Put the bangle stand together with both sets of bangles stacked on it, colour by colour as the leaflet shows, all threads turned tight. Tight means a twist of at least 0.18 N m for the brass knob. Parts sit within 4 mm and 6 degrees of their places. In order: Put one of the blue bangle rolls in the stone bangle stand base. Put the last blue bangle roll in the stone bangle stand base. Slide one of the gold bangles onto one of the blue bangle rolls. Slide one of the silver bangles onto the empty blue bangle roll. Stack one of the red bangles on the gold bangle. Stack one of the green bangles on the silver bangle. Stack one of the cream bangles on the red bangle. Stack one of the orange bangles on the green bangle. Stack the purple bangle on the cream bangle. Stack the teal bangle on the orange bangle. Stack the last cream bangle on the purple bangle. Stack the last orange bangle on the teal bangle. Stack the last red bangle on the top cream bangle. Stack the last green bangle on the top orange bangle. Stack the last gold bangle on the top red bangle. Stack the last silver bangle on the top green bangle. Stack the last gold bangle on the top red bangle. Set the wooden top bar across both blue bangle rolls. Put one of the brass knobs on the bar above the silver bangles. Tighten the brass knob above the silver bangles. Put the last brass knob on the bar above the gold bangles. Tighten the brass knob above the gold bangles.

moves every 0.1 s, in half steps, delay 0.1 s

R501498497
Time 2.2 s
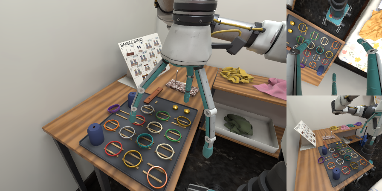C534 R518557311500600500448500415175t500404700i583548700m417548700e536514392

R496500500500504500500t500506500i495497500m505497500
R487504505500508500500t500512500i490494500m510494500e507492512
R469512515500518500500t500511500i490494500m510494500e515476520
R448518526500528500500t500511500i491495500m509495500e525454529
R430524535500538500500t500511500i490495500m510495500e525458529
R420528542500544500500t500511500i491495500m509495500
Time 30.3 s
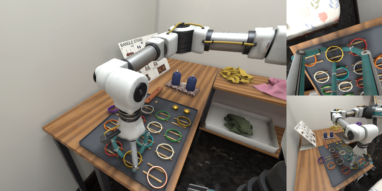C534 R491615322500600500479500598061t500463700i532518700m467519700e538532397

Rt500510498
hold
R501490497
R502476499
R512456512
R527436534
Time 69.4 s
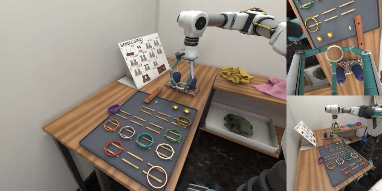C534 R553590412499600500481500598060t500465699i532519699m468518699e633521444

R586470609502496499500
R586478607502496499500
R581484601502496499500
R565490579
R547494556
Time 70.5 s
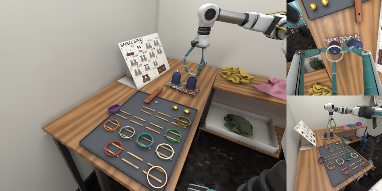C534 R574586439500600500478500598060t500465699i532519699m468518699e662525436

hold
R499510498500498500500
R499528498
R499560498
R501586497
R501602497
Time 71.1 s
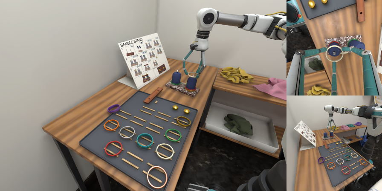C534 R574591439500600500477500597060t500465699i532519699m468518699e662525436

R501602497
R501582497
R501558497t500506499i490495498m511495498
R501530497501502502500t500502500i496498500m504498500
Rt500499500i501500500m499500500
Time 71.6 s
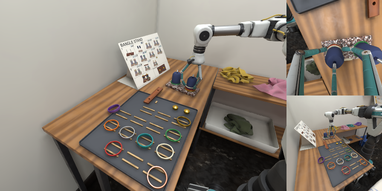C534 R574609439500600500477500597060t500465699i532519699m468518699e662527436

Rt500499500i501501500m499501500
R501500497t500498500i501501500m499501500
Rt500498500i502501500m498501500
Rt500495500i504502500m496502500
Ri503502500
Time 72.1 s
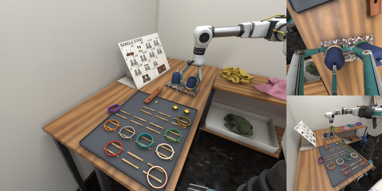C534 R574610439500600500478500598066t500461699i535520699m466520699e663527436

Rt500497500i502501500
R501488497t500497500i502501500m498501500
R501474497t500498501
R501444497
R500410496
R495386489
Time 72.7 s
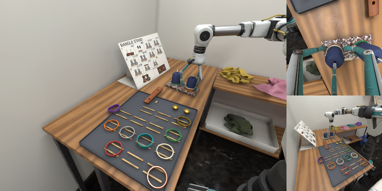C534 R574607439500600500478500598075t500456700i538522699m462522699e663527435

R490378476500502500500
R479400450
R464434419500504500500
R450470389500506500500
R443492372500506500500e423484530
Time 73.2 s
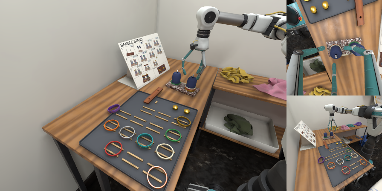C534 R572587433499600500479499598075t500456700i538522699m462522699e660525437

R439502363500506500500e411478530
R438506361500506500500
R437508359500506500500
R437510359498506501500
R439510359499506503500e363484514
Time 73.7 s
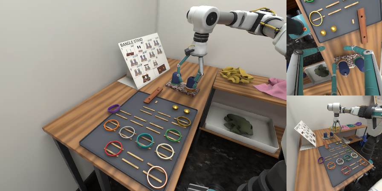C534 R559587408499600501483499599075t500456700i538522699m462522699e640521443

R439510359499506503500e355484506
R439510359499506503500e344482493
R437512359499506503500e336486481
R439512359499506503500e335484469
R440512360499506503500
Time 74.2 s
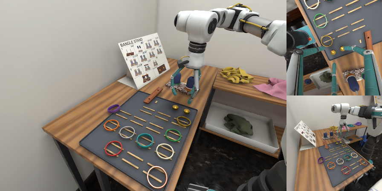C534 R547590380499600501487498599075t500456700i538522699m462522699e607517444

R440510360499506503500
R439510359499506503500
R437510359501506502500
R437512359501506502500e353498407
R437512359499506503500e367494399
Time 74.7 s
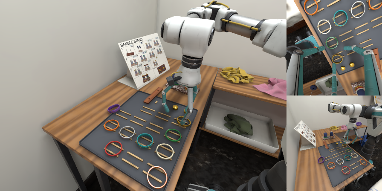C534 R534592352498600502492498600075t500456700i538522699m462522699e572515431

R440512360499506503500e378500395
R440510360499506503500e389504388
R440510360499506503500e399506382
R441522369499506503500
R450542384499506503500
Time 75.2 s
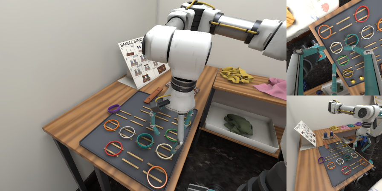C534 R521595325497600502496498600075t500456700i538522699m462522699e546514408

R464556413
R479558448
R490544476
R498526490
R500510496
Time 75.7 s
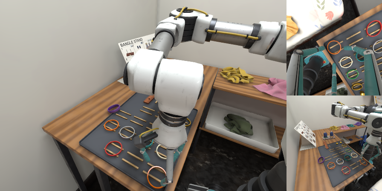C534 R514604309497600502499498600075t500456700i538522699m462522699e536520393

hold
hold
hold
hold
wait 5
R500512500
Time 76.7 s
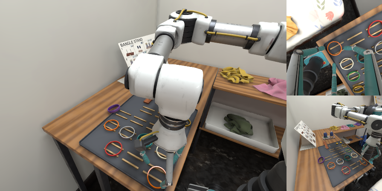C534 R514606308496600502499498600075t500456700i538522699m462522699e535520393

R500526500
R500542500
R501550497
R500546496
R500538496
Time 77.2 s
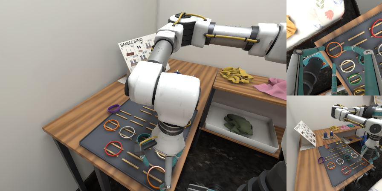C534 R514611309497600502499498600075t500456700i538522699m462522699e535524393

R501524497
Rt500503500i498499500m502499500
R503502501t500504500i496497500m505498500
R503500503t500508499i490494499m510494499
R502498506t500500499i499500500m501500500
